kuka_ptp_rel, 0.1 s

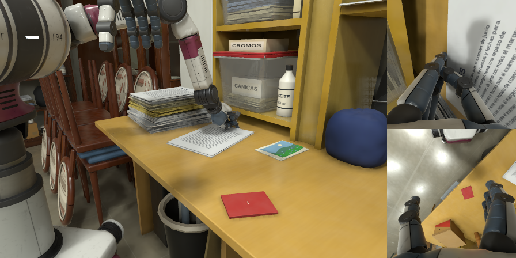R joints 158 20 51 107 -38 -72 -33, 452 -88 368, 0 0 -100, 0 100 0, 126, tips 0 -75 145, 23 74 147, 0 74 147, -23 74 147. L joints 116 25 -8 90 47 31 -17, 581 581 8, 36 59 -72, -37 -62 -69, 0, tips 0 -21 138, 23 -17 157, 0 -31 157, -23 -18 157. Torso joints 181. Camera 631 -498 362, -18 93 -32, 98 18 -2

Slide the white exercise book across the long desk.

L: PTP_REL {A1 0.78, A2 -0.41, A3 0.92, A4 3.32, A5 -1.03, A6 2.44, A7 1.81}
L: SET_index({index_x 0.0, index_y 1.2, index_z -0.6})
L: SET_ring({ring_x 0.0, ring_y 3.3, ring_z -0.9})
